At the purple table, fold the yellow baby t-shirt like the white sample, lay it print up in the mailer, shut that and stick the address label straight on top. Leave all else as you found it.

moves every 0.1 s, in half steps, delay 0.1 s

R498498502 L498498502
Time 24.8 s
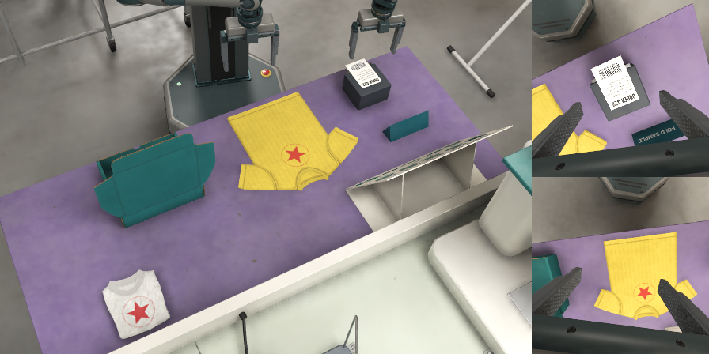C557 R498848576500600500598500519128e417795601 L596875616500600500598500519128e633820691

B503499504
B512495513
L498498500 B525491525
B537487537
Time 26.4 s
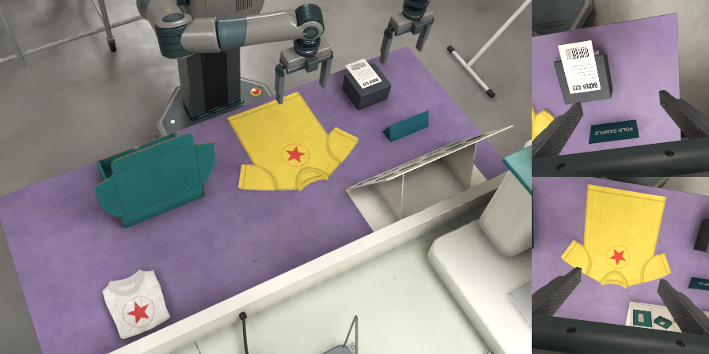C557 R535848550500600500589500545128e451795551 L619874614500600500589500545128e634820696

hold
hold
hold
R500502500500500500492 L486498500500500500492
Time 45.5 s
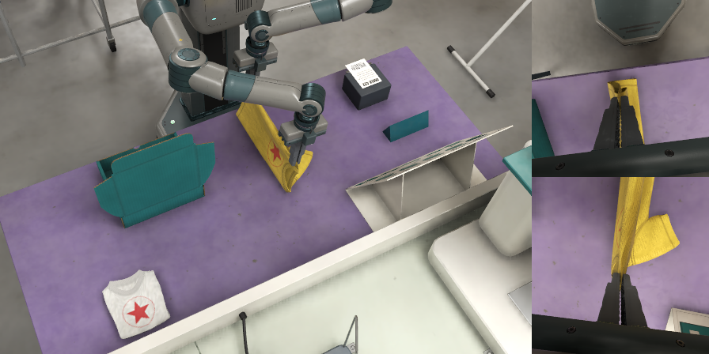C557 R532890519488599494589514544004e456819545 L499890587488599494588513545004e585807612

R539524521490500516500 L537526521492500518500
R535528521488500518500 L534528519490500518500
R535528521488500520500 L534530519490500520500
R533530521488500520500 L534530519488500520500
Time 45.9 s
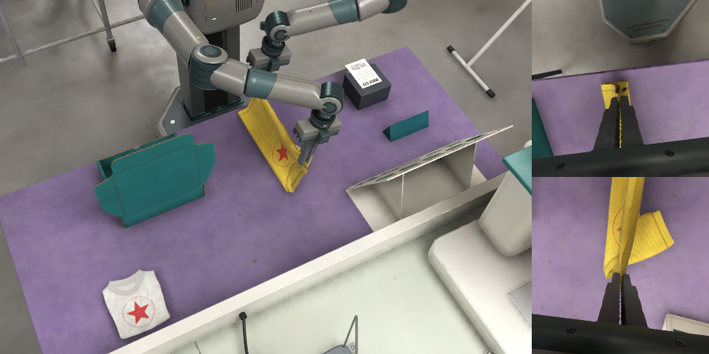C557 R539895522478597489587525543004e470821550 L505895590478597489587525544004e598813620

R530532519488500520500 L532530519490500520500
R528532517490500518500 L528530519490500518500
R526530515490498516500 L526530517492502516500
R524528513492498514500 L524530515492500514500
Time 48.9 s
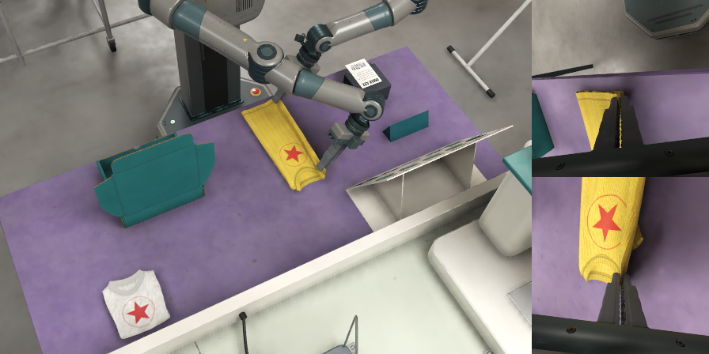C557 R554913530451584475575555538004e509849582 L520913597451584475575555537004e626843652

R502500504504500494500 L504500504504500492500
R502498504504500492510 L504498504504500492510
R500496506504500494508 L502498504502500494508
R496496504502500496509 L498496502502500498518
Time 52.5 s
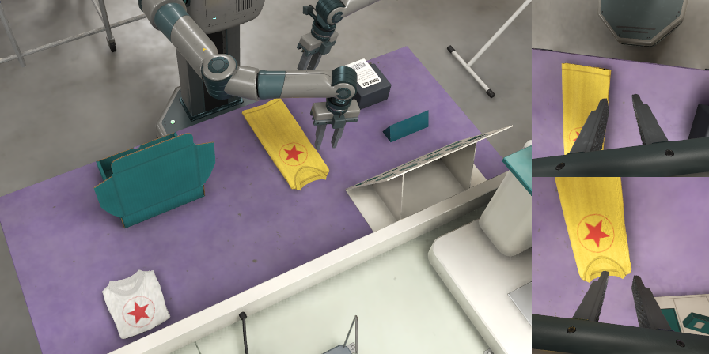C557 R555888533492600496598509519040e478833553 L541888601477597488571525565040e625814658

R470498499504514496503e468488483 L502498486504486502503
R458498497504520494500e449490473 L504498482506480504500
R450498497504526494500 L505498478506476504500
R442498497506530492500 L507498474506472504500
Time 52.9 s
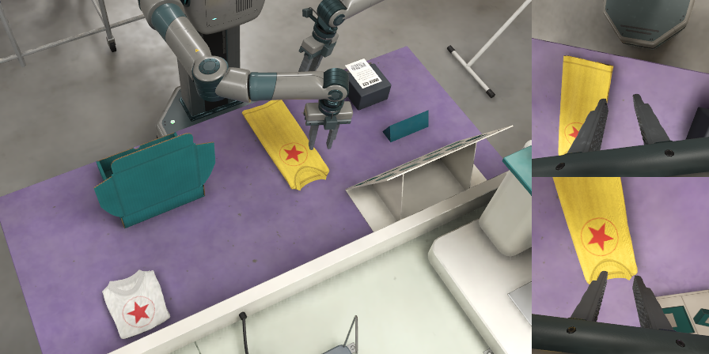C557 R550888533494600498599506511043e472832550 L542888599476596489565525572043e625815657

R436500498508534492500 L509500470506470504500
R432500498508536490500 L509500468508466506500
R428498498508538490503 L509500466508464506500
R426498498508540490500 L509500464508460506503e494498488
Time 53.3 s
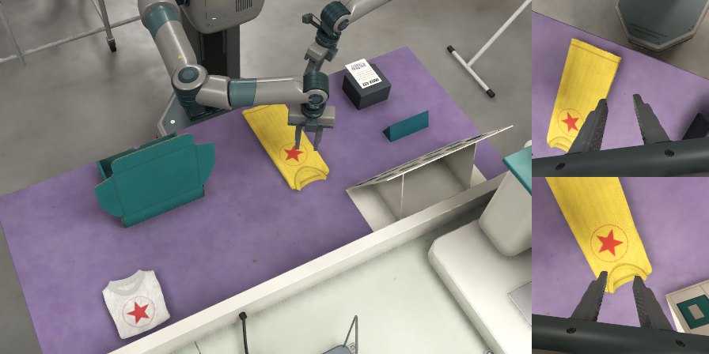C557 R540888532500600502600500491043e458834543 L544888593475596489550523584043e625815656

R426498500508542490500 L511500462508460506500e492496486
R426500502508542490500 L511498462508458506500
R428500504510542490500 L509498462510458506500
R432500506510542490500 L509500462510460506500
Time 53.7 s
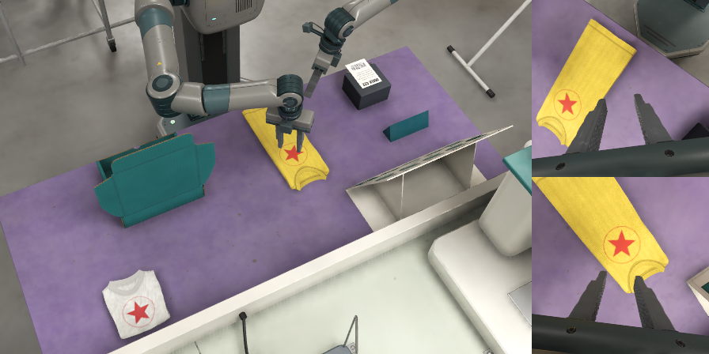C557 R527888532507600505594495467046e442837539 L546888587475596488528519594046e623814654

R436500508510542492500 L509500462508460506500
R442502509510540492500 L509502464508462506500
R450500513510538492503 L507502466508464506503
R460500517508534494500 L505502468508466506500
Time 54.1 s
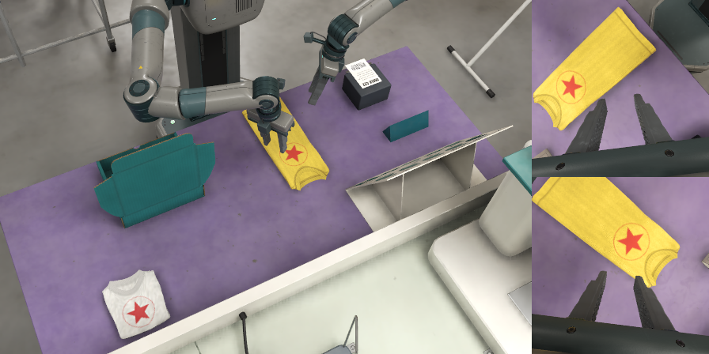C557 R517889533514599508583492445046e426840537 L547889580474596487504514599046e622815651

R468502519508532496500 L501502470508468504500
R479506525508530496500 L497504472506470504500e487496478
R487510530510530496500 L493510470506472504500e485500472
R495520536510530496500 L487520468506472504500e481502466
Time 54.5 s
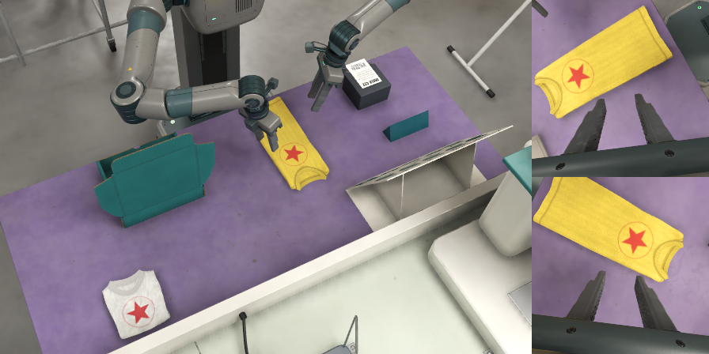C557 R512890536519598509570493429049e417842537 L548890575474596487485509598049e620815648

R501528540510530498500 L481530464506470504500
R503538544510528498500 L477538463508470504500
R507542544510526498500 L475542461506472504500
R507546542510524498500 L473544465506476504500
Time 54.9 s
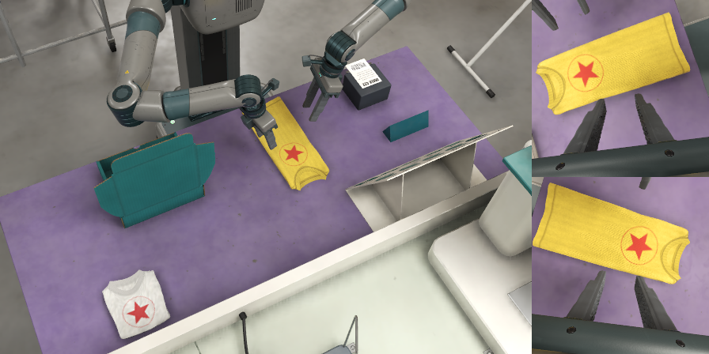C557 R512895543522597511557496418049e414846537 L545895568474596487468504595049e617815642

R509546538508522498500 L475546469504478502500
R507544530506518498500 L477544477504484502500
R507540524504512498500 L484540482502488502500
R504538514 L488538490
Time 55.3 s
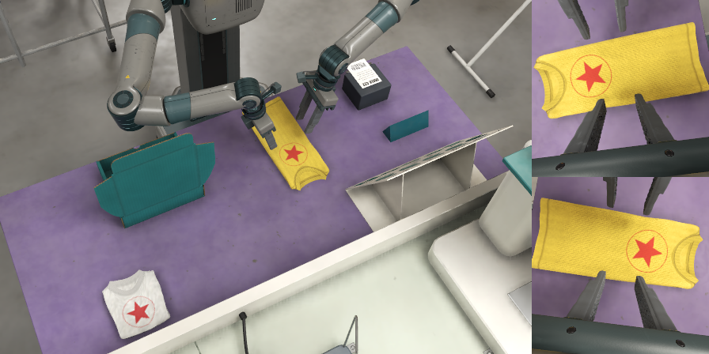C557 R514903548525596512546499411049e413852538 L540903563474596487457500590049e613819635

R504536510502502498500 L492534496
R504534506 L494534500
R504534504 L496534500
R504532504 L496532500
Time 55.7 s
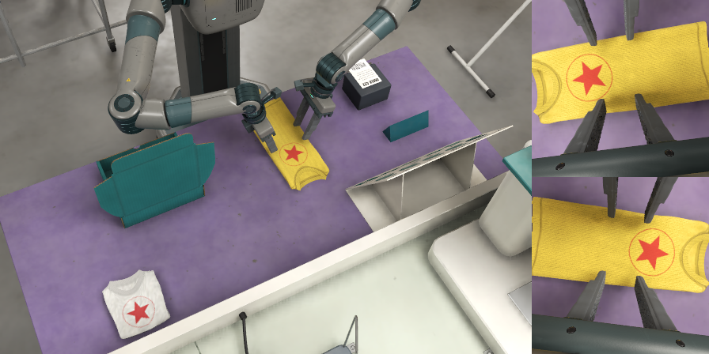C557 R514909550526596513545500410049e413856538 L539909562473596487455500589049e612823632

R502528504 L498528500
R500520502 L498522502
R500514502 L498514502e494502492
Le496502494
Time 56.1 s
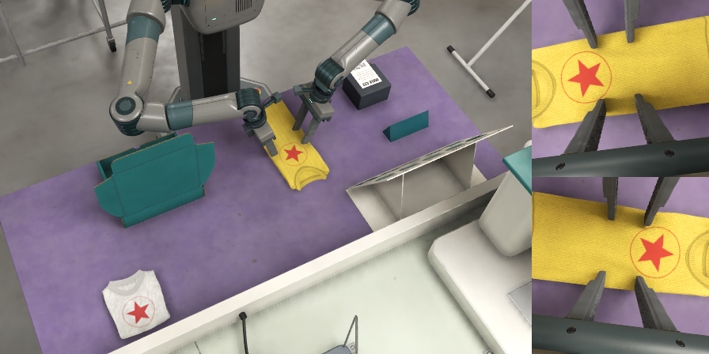C557 R515914550526596513545500411049e413859539 L539914562473595487455500590049e612826631

R500502502
hold
hold
hold
hold
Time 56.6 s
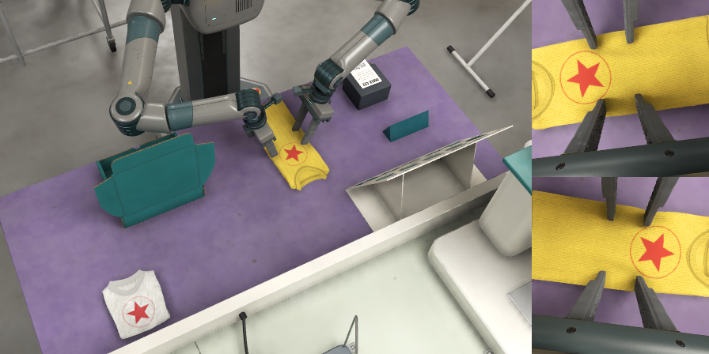C557 R515915550526596513545500411049e413860539 L539915562473595487455500590049e611826631

hold
R500498502 L502498502
R502498502
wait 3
R500502502 L500502502
R500504502 L500506502
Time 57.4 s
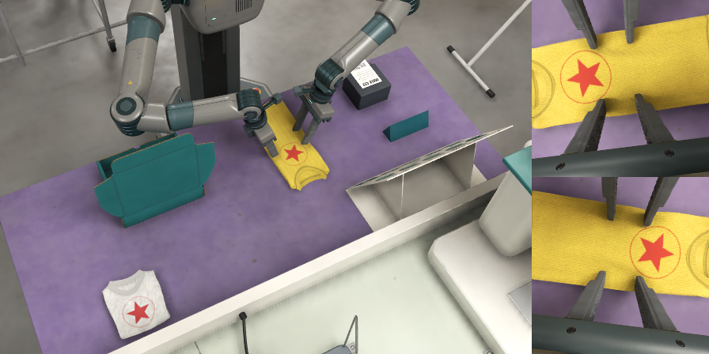C557 R515915550526596513545500411049e413860539 L539915562473595487455500590049e612826631

R500508502 L500510502
R500508502 L500510502
R498506502
hold
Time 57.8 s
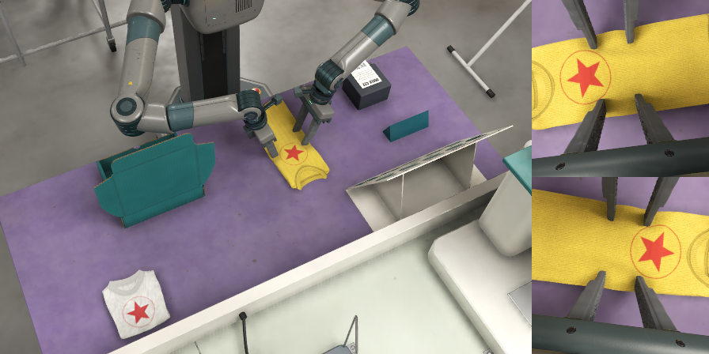C557 R515916550526596513545500411049e413860539 L539916562473595487455500590049e612826631

hold
hold
hold
R500500502500500500494 L500504502500500500494
R500500502500500500490 L500502502500500500490
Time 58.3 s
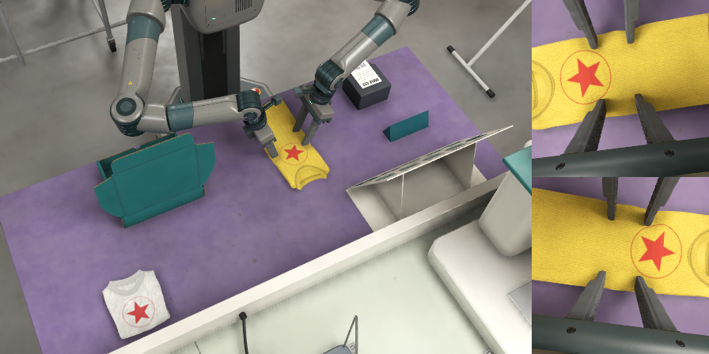C557 R515916550526596513545500411049e413860539 L539916562473595486455500590049e612826631

R500500502500500500490 L500502502500500500490
R500500502500500500497
hold
hold
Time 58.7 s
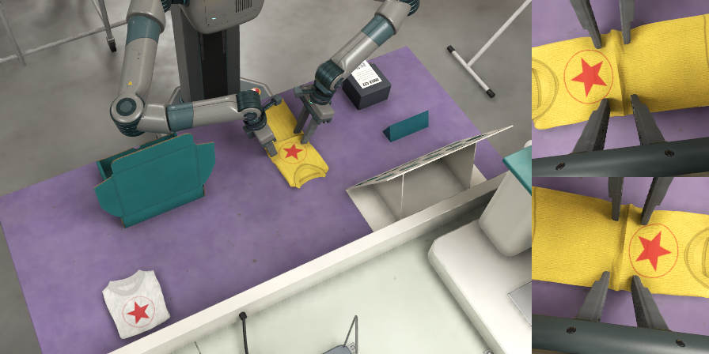C557 R515916550526596513545500411036e413860539 L539916562473595486455500590036e612826631

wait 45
R500500502500500502492 L500504504502500498493
hold
hold
L500502502500500500500
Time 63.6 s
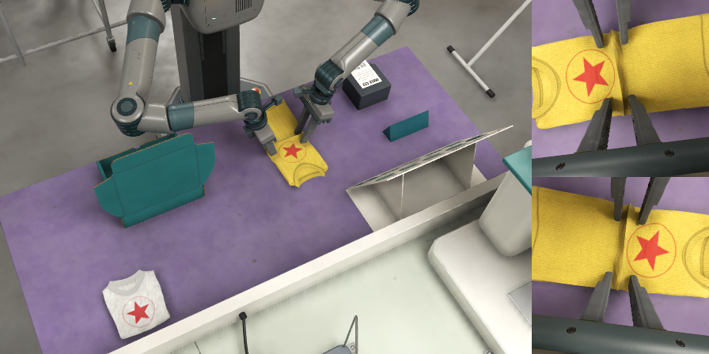C557 R515916550526596513545500411028e414860539 L539916562474596487455500590029e612826631

R500500502500500500493 L500502502500500500492
hold
R500500500500500500493 L498502502500500500493
hold
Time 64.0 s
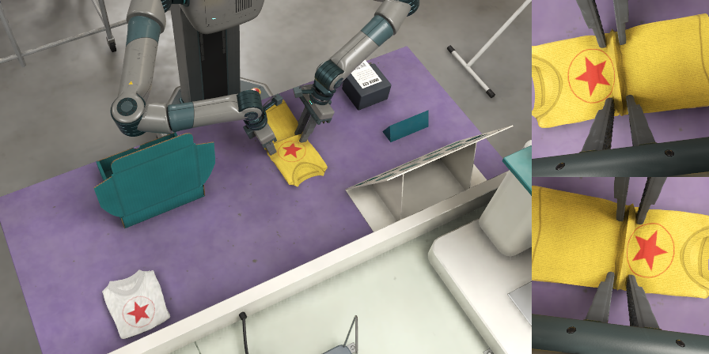C557 R515916550526596513545500411015e414860539 L539916562474596487455500590015e612826631

R500500500500500500493 L498502502500500500493
hold
hold
hold
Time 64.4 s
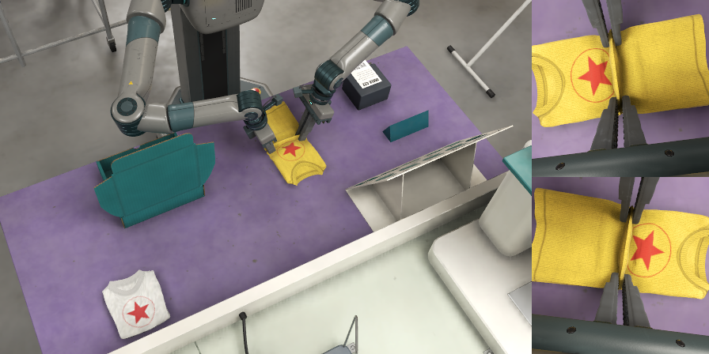C557 R515916550526596513545500411008e414860539 L539916562474596487455500590008e612826631

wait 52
R498498502 L500500502
R498492502 L500494502
R500484502 L500486502
R500474502 L500474502
R500462502 L500464502
R500454502 L500454504
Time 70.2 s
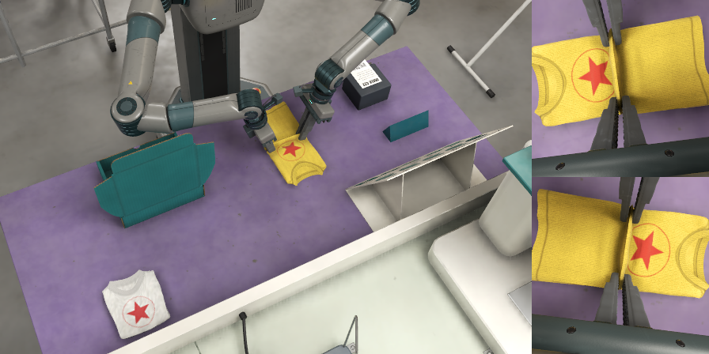C557 R515915550526596513545500411008e414859539 L539914562474596487455500590008e612825631

R500446502 L500448504
R500440502 L498442502
R500434502 L498436502e496466506
R498432502e506458494 L498430502e496464506
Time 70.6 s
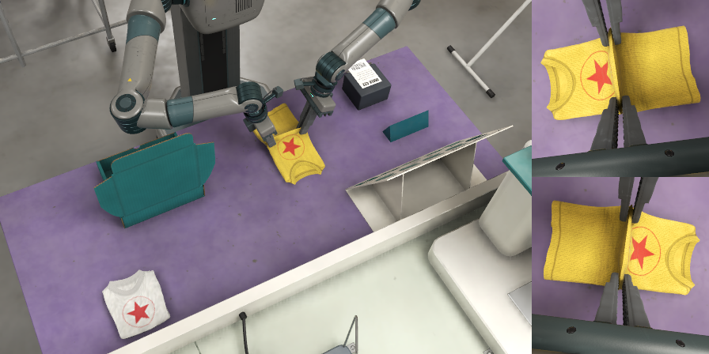C557 R515906550526596513545500411008e414855538 L539906562474596487455500589008e612821633

R498428502 L498426502e496462508
R500424502 L498424502e496464508
R500422502 L500424502e494464508
R500420502 L500424502e494466508
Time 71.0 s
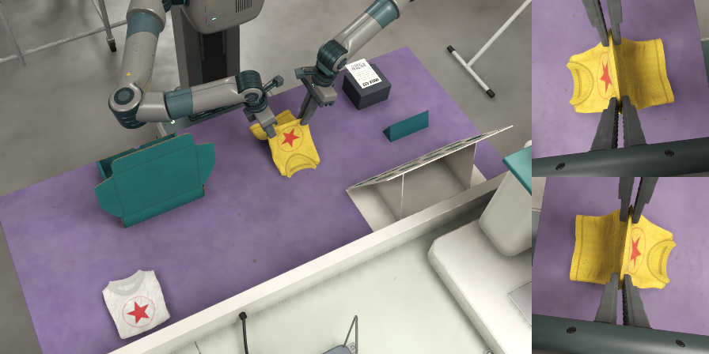C557 R515895550526596513545500411008e415847537 L539894562474596487455500590008e611814634

R500422502 L500422502e494466508
R500422504 L500422502e492466506
R500424504 L500424502
R498426502 L498428502
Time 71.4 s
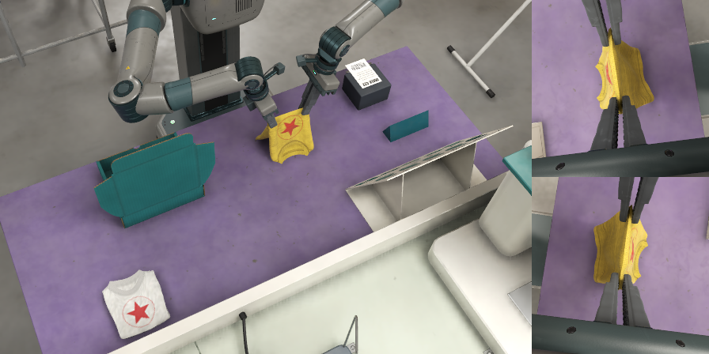C557 R515881550526596513545500411008e417840537 L539881562474596487455500589008e611808636

R498430502 L498432502
R498434502 L498436502
R500440502 L500440502
R500446502 L500446502
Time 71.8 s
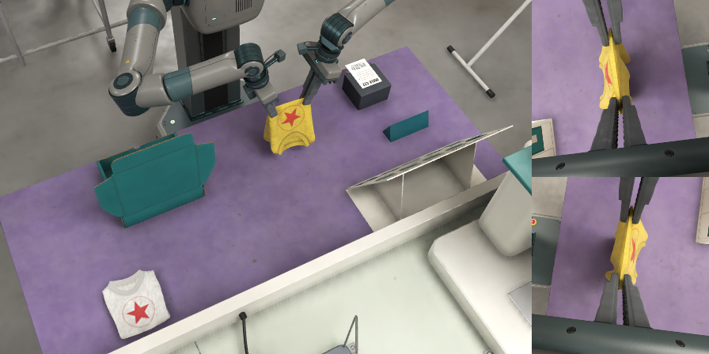C557 R515869550526596513545500411008e418833537 L539870562474596487455500590008e609802638

R500454502 L500454502
R500462502 L498462502
R500472502 L498472502
R500480502 L500482502
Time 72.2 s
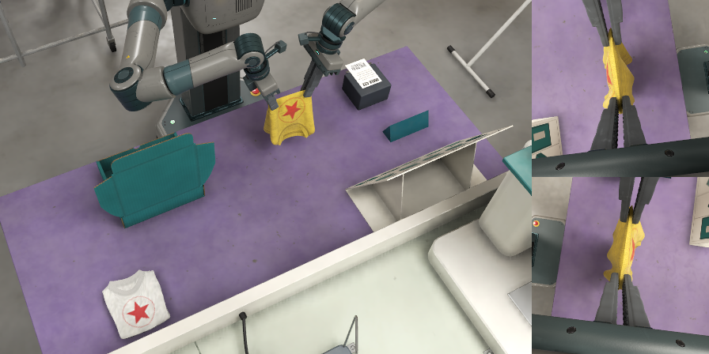C557 R515861550526596513545500411008e420828538 L539861562474596487456500590008e608799639

L500490502
hold
hold
R498498502
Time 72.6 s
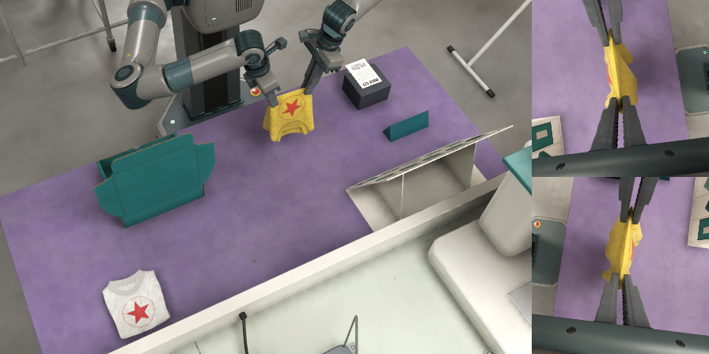C557 R516859550526596513545500411008e420827538 L539859562474596487456500590008e608798639

hold
hold
hold
hold
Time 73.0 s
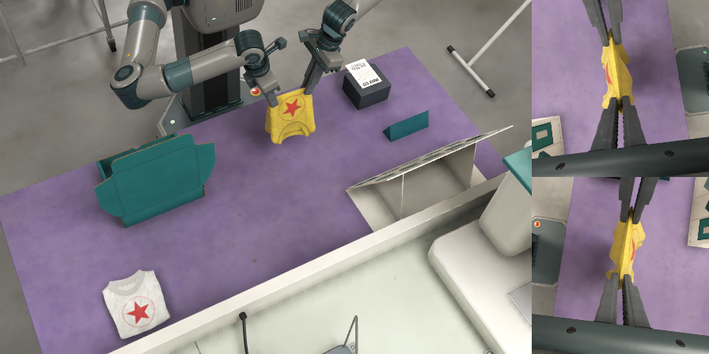C557 R515859550526596513545500411008e420827538 L539859562474596487456500590008e608798639

hold
hold
hold
hold
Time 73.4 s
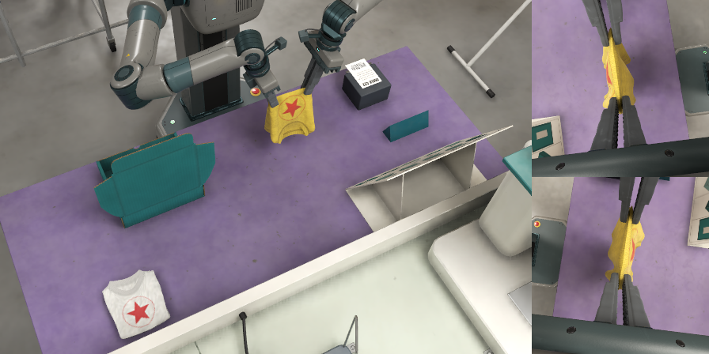C557 R515859550526596513545500411008e420827538 L539859562474596487456500590008e608798639

hold
hold
hold
hold
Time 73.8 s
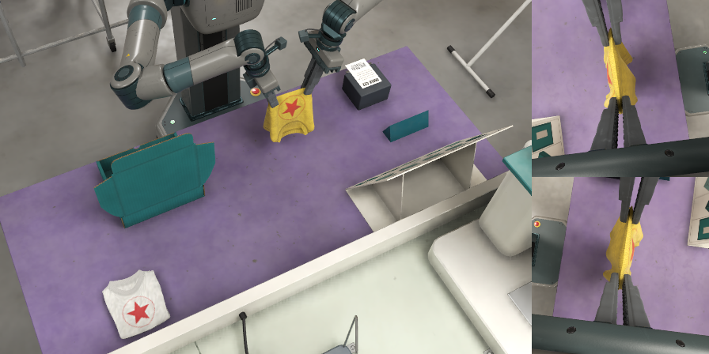C557 R515859550526596513545500411008e420827538 L539859562474596487456500590008e608798639

hold
hold
hold
B499497500
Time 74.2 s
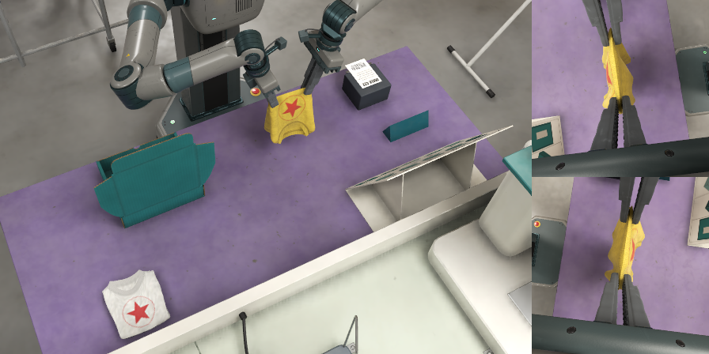C557 R515859550526596513545500411008e420827538 L539859562474596487456500590008e608798639

B498490500
B497481500
B495471500
B493462500
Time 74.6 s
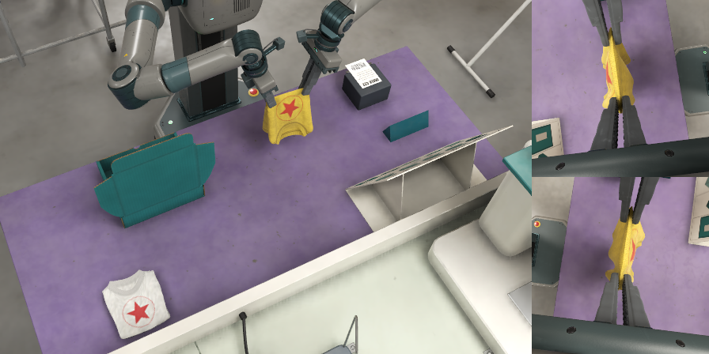C557 R513859549525596513545500411008e416827537 L537859561473595487455500590008e605798638

B492454500
R496498502500500498500 B491447500
R498498502 B490441500
B489437501
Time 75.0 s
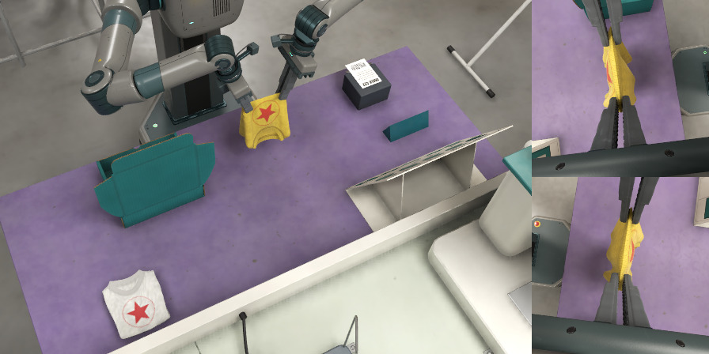C557 R494859544526596513545500411008e398827531 L518859556474596487456500590008e587798632

B488433500
B488430500
B487429500
B487429500
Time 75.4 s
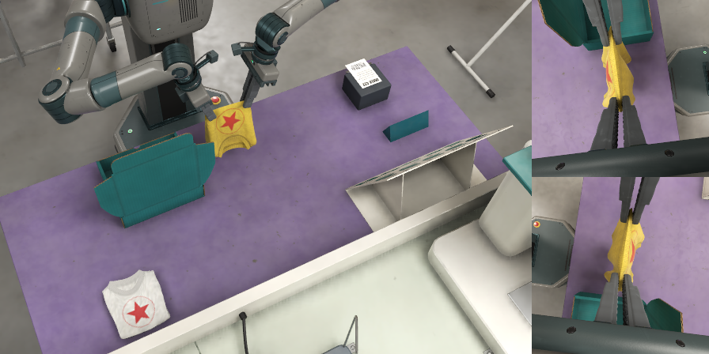C557 R467859536526596513545500411008e371827523 L491859548474596487455500590008e560798624

B488430500
B489433500
B489437500
B489442500
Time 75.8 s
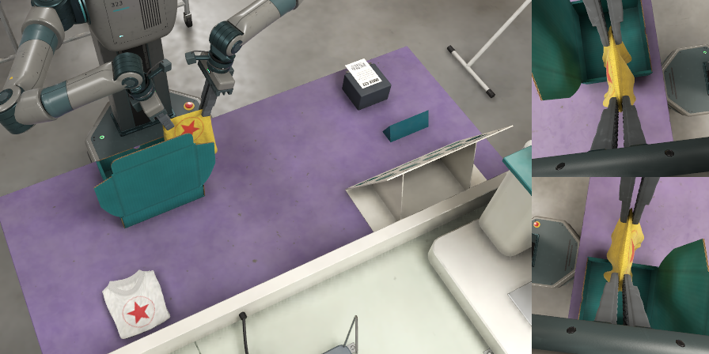C557 R438859527526596513545500411008e343827515 L462859539474596487455500589008e531798616

B491448501
B492455500
B494462500
B495471500
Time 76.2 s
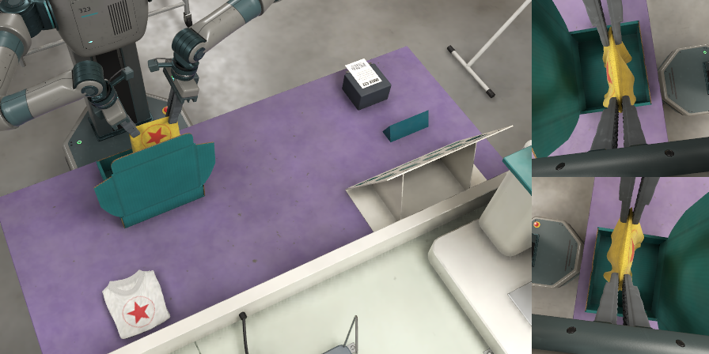C557 R417859521526596513545500411008e322827508 L440859533474596487455500589008e510798610

B497481500
B498490500
hold
hold
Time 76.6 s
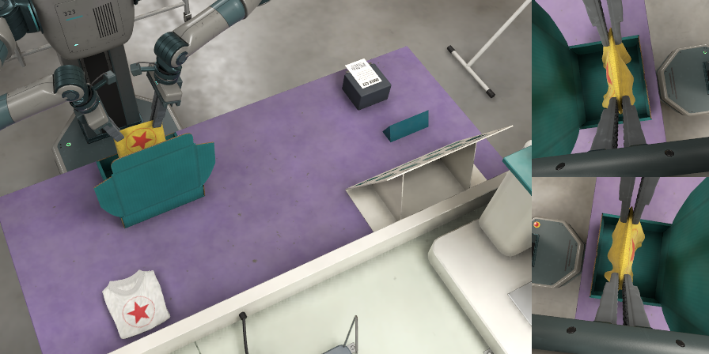C557 R408859518526596513545500411008e313827505 L432859530474596487455500589008e501798607

R500498502
hold
hold
hold
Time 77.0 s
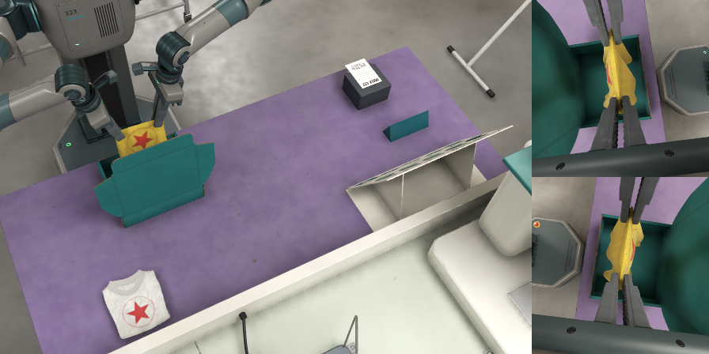C557 R409859518526596513545500411008e313827505 L432859530474596487455500589008e501798607

hold
hold
hold
hold
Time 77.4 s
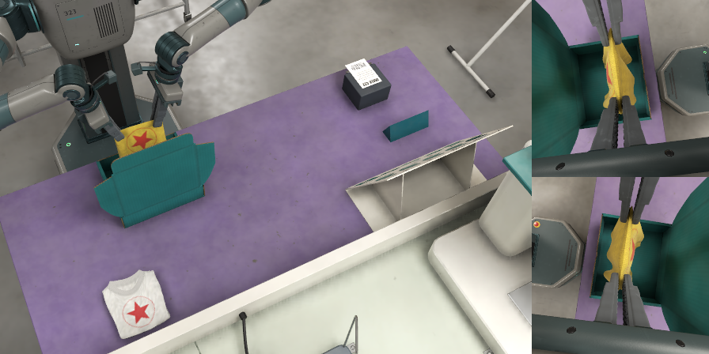C557 R408859518526596513545500411008e313827505 L432859530474596487455500589008e501798607

R500502500498500498500 L500502500498500498500
R500506498496500498500 L500506498496500498500
R502512494490500494500 L504512494490500494500
R504518490486500492500 L506518490486500492500
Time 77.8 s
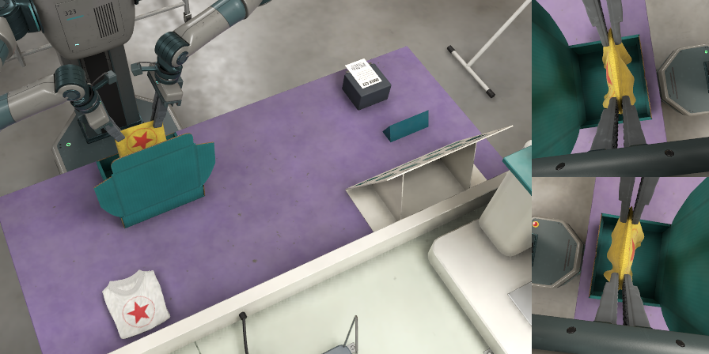C557 R408860518527596512545499411008e312828505 L432860530474596486455501589008e501798607

R508524486482500490500 L508524486482500490500
R510528484478500489500 L508528484478500489500
R510532480474500487500 L510532480474500489500
R511534476472500485500 L511534478472500487500
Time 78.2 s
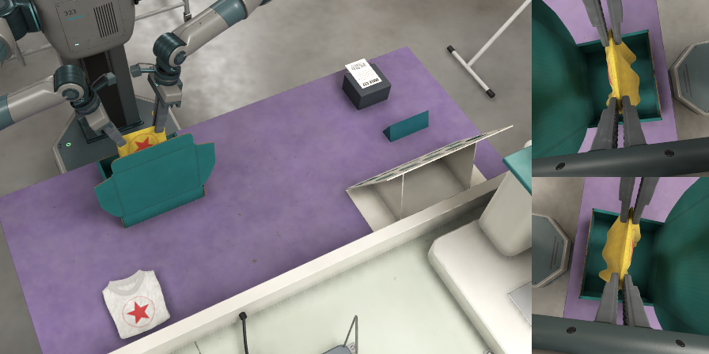C557 R410864515531595503545488411008e310830505 L433864527479595477456512589008e502799608

R511534474472500485500 L513534476472500485500
R513534474472500485500 L513534474470500485500
R511532474472500485500 L513530472470500485500
R511528474472500485500 L511528474472500487500e502508498
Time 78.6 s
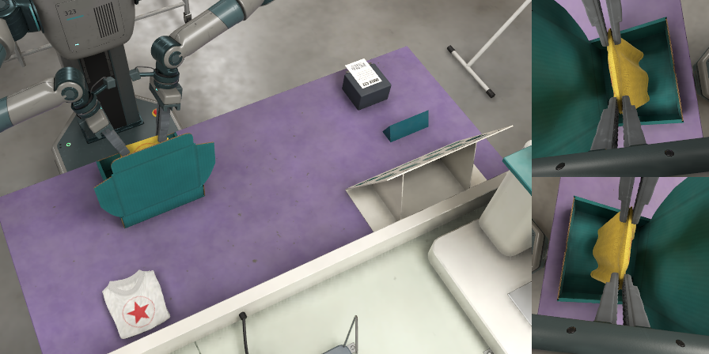C557 R412870511539591487543470415008e306834505 L436870523487591461457530585008e503800609

R513522474474500487500 L511520476474500487500
R513516476476500489500 L511516476476500489500
R513512476478500489500 L511510476478500489500
R513506476478500489500 L513508474478500491500
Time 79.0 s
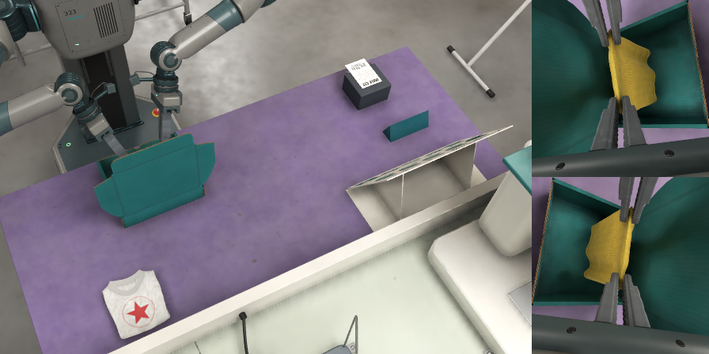C557 R414874506546585474540454421008e303839505 L438874518494585447460547579008e504801609

R513504472478500489500 L513504474478500489500
R515504472480500488500 L515504472478500489500
R515504470480500488500 L517504470480500488500
R517504468480500488500 L517504470480500490500e500522488
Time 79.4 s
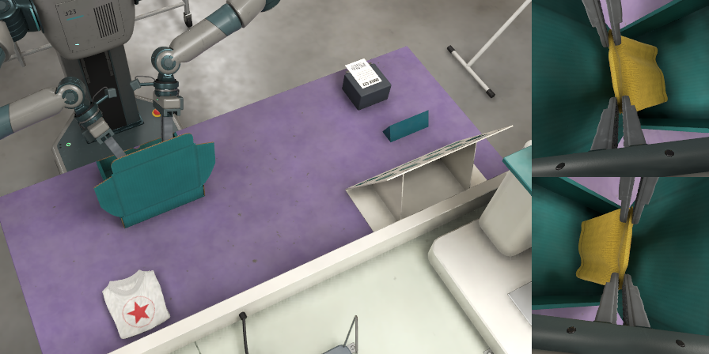C557 R416876501551578463537441428008e302842505 L440876513499577437464559572008e505804608

R515502470480500490500 L517502470480500490500
R515502472482500490500 L513500472482500490500
R513500476484500492500 L513500476484500492500
R512500480486500492500 L511500478486500492500
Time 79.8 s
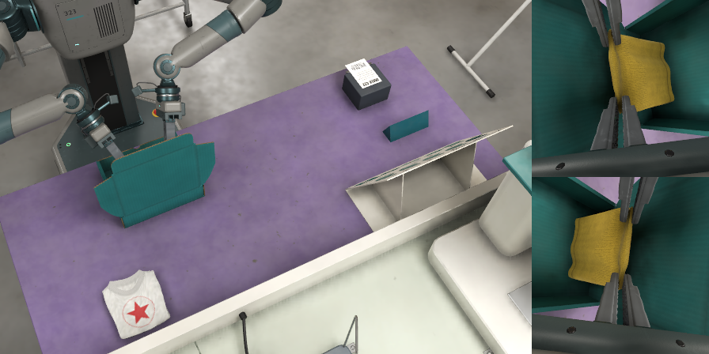C557 R419877495556570455533432435008e301846506 L443877507503570428467568565008e505807607

R508500484488500494500 L510500484490500494500
R506498490 L506500490492500496500
hold
hold
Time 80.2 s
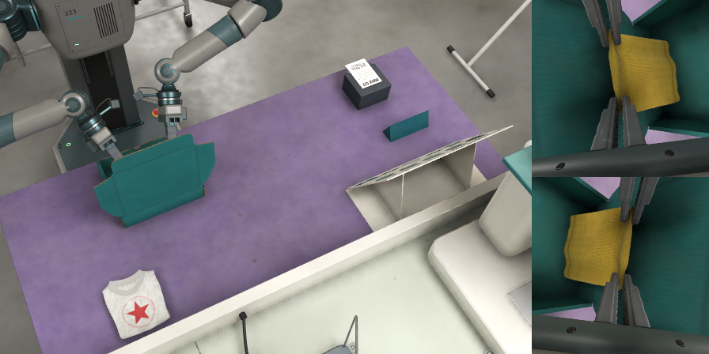C557 R421877492558564450531426440008e301848506 L445877504505565424470574561008e505810606

hold
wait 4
R498500504 L498500504
R498504504 L498504504
R496508508 L496508508
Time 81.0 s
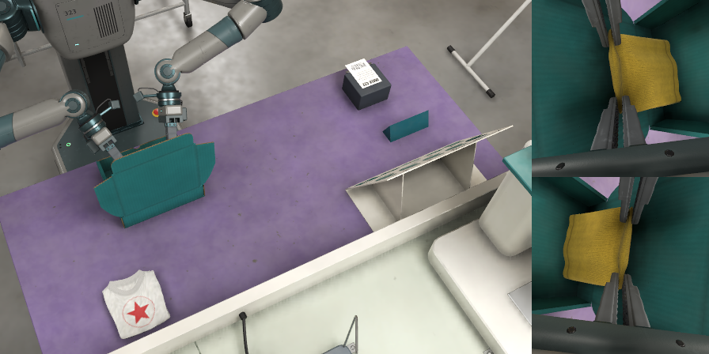C557 R421877492558564450530426440008e301849506 L445877504506564423470574560008e506811606

R494510510 L494510510
R492512516 L492512516
R490510520e492502500 L490512520
R487510526 L487512526
